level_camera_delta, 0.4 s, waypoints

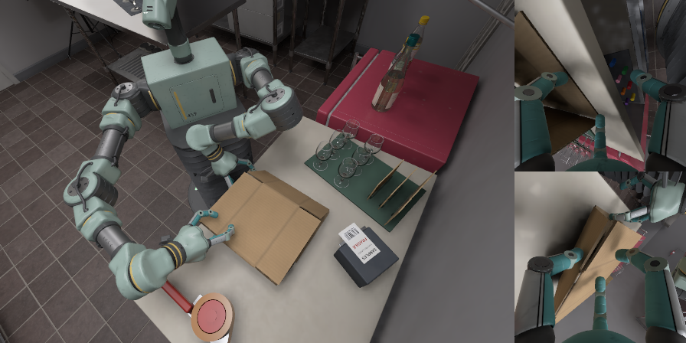R -145 631 233, 48 61 62, 38 -79 48, 54, tips 0 -37 147, 29 17 146, -30 17 146. L -106 751 449, 45 87 -20, -76 49 43, 100, tips 0 57 147, 49 -33 146, -50 -29 147. Base. Camera 754, -5 83 55, 100 6 0

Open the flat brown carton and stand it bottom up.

R530470540499500501498t500505499i499500500m500500500 L504509500505498501499t500500500i505512503m501501501 B500500500
